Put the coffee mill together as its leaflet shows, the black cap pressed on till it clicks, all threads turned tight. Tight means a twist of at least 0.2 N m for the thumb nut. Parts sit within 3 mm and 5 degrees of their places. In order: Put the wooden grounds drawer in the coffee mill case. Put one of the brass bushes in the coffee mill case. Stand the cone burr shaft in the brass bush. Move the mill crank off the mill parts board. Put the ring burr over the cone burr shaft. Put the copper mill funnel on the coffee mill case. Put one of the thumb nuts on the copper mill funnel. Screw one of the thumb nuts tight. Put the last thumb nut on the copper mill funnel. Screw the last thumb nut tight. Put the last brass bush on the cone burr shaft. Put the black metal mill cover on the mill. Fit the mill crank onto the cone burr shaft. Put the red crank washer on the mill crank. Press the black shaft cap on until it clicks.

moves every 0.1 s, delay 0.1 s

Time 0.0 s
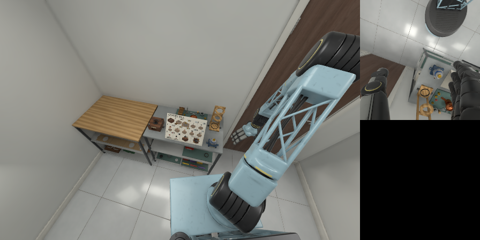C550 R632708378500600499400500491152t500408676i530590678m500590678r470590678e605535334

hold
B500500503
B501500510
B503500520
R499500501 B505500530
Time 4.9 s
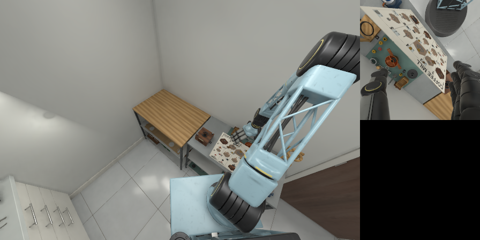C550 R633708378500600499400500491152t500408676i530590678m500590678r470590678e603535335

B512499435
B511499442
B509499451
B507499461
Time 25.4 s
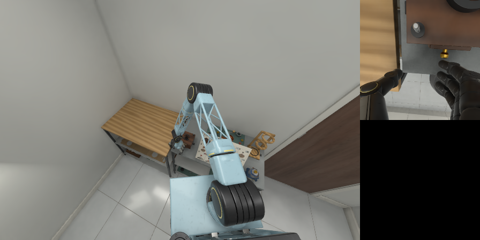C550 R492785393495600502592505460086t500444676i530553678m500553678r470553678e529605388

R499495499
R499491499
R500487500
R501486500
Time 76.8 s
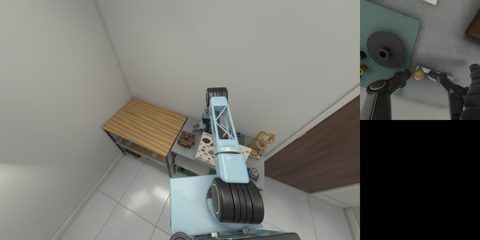C550 R571785453507599515401505514041t500467676i530621660m500531678r470621660e555613391

Rr500502498
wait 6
R500497500t500496500m500504500
R500492500t500493500m500507500
R500482500t500490500m500510500
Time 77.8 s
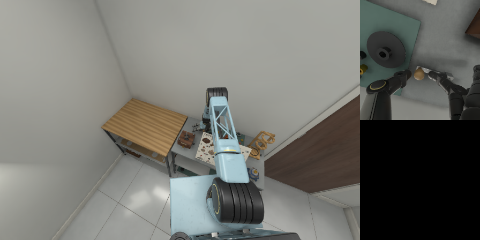C550 R571785453507599515401505514041t500467676i530624657m500531678r470624657e555613391

R502475499t500489500m500511500
R510474498499501501500
R521478497
R535487497499502501500
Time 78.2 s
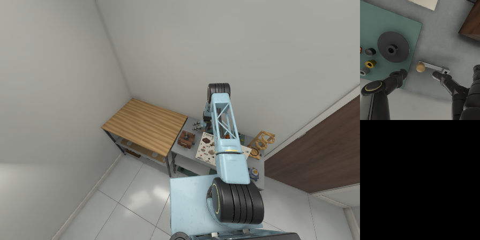C550 R573776452507599514401505515064t500456676i530624657m500543678r470624657e557604390

R545496495499502502500
R551500494498502502500
R554500493
R555500493499501501500
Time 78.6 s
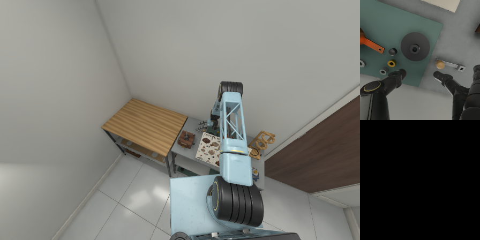C550 R590772450505599512402503517067t500454676i530624657m500544678r470624657e572602388

R555500493499502502500
R556500493
R557500493500502501500
R555499493499502502500
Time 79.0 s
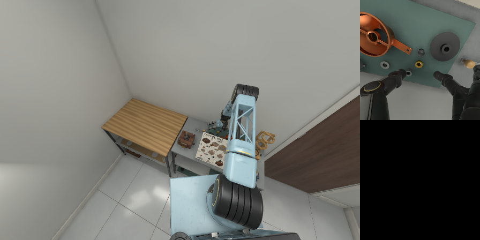C550 R614772447504599511402502519067t500454676i530624657m500544678r470624657e592604383

R555499493499502502500
R556500493499502501500e533512485
R554501493499502501500e530515486
R554499494500502501500e531515484
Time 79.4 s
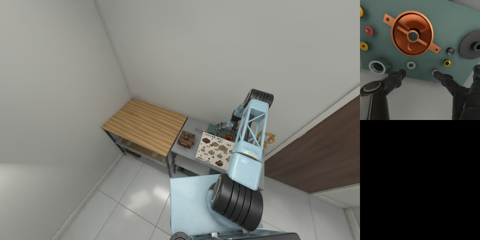C550 R637772444502600509402500522067t500454676i530624657m500544678r470624657e608609377

R554500493500502501500
R550500494500502501500
R542500495499501501500
R529502496
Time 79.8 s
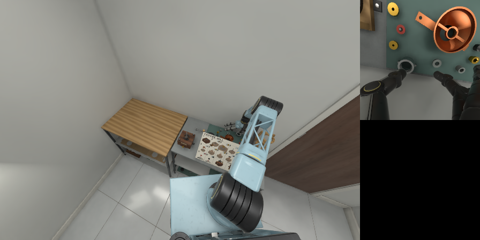C550 R660772442500600508403498525067t500454676i530624657m500545678r470624657e621617370

R517504498
R508505499
R503504500500501500500
hold
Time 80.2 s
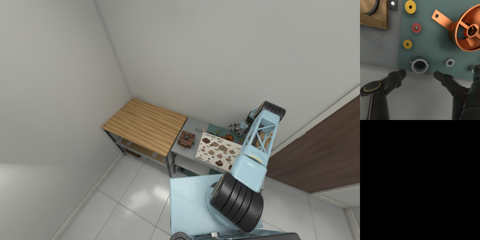C550 R669774441499600507403497525067t500454676i530624657m500545678r470624657e626622367

hold
hold
hold
R498502500
R498505500
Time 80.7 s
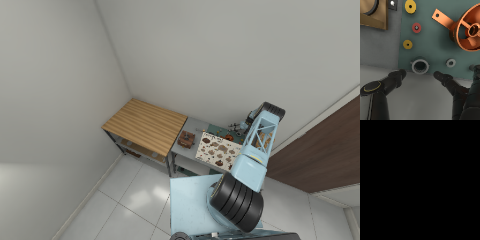C550 R669774441499600507403497526067t500454676i530624657m500545678r470624657e626623367

R497512499
R498517499501500499500
R498520500
R499518500
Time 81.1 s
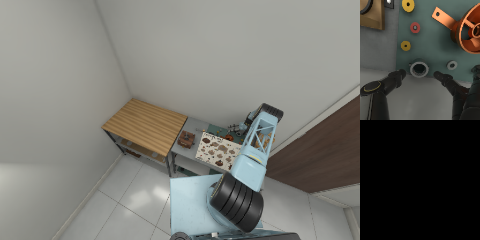C550 R668779441499600507403497526067t500454676i530624657m500545678r470624657e625627367

R500512500
R500506500
hold
hold
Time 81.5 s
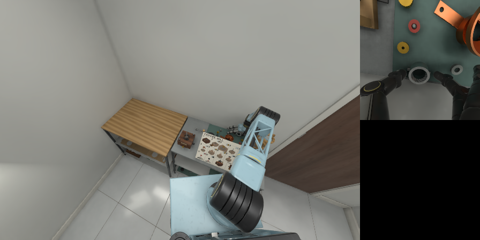C550 R668785441500600508403498526067t500454676i530624657m500545678r470624657e625632367

hold
Rt500504500m500497500
Rt500507500m500493500
Rt500510500m500490500
Rt500511500m500488500
